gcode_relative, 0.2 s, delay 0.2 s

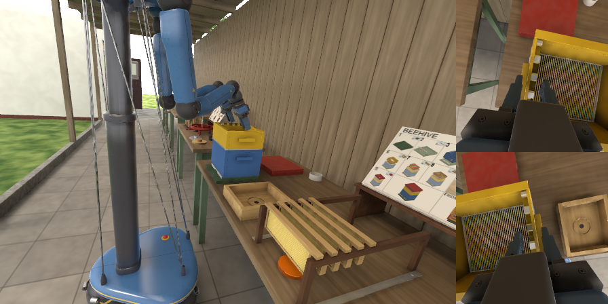R 499 1 1033, 47 -1 -88, -2 -100 0, 36. L 506 253 1030, 47 -1 -88, -2 -100 0, 36. Base. Camera -13 -1039 1227, 36 89 -29, 93 -35 9

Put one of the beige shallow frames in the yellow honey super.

T1 G91 G1 X-7.5 Y-46.2 Z21.3 A1.2 B0.2 C-5.5 S35.9
T2 G91 G1 X-2.6 Y-4.5 Z11.9 A-0.2 B-0.8 C-3.4 S35.9
